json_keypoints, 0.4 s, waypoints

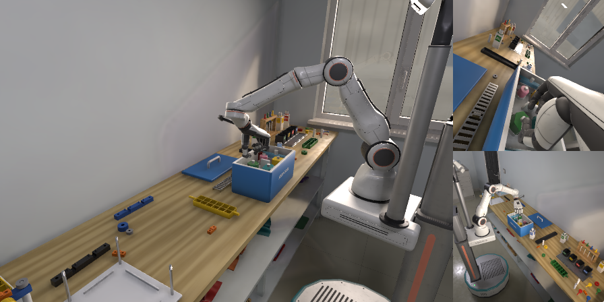R 577 119 165, 0 -7 -100, -8 -99 7, 10, tips 25 44 155, 25 89 157, 9 62 105, -14 57 94, -31 56 84. Base. Camera -180 1150 666, 63 -70 -35, -74 -67 2
{"arm": {"points": [577.0, 126.4, 284.7, 578.0, 133.7, 164.0, 575.7, 103.4, 166.0], "thumb": [24.9, 43.8, 155.1], "index": [25.1, 89.4, 157.1], "middle": [8.7, 61.5, 105.2], "ring": [-14.0, 57.3, 94.0], "little": [-30.7, 55.9, 84.4]}, "base": [0.0, 0.0, 0.000]}

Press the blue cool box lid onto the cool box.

{"arm": {"points": [641.0, 120.9, 318.9, 639.1, 128.9, 198.2, 647.5, 99.4, 200.0], "thumb": [25.0, 43.5, 155.1], "index": [25.1, 89.1, 157.0], "middle": [8.6, 61.7, 105.6], "ring": [-14.1, 57.3, 94.1], "little": [-30.4, 55.9, 84.6]}, "base": [0.0, 0.1, 0.000]}
